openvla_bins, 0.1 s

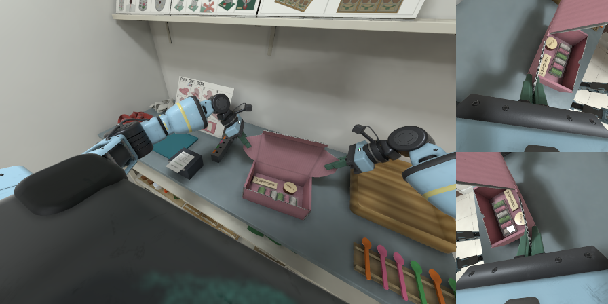R 376 50 563, -50 36 79, 59 -52 62, 3. L 86 -33 649, 59 68 44, -18 64 -75, 2. Base. Head 27 43. Camera 593, 0 -73 -69

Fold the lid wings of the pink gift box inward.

125 130 125 128 147 144 10 128 131 125 128 109 112 9 128 128 128 128 128
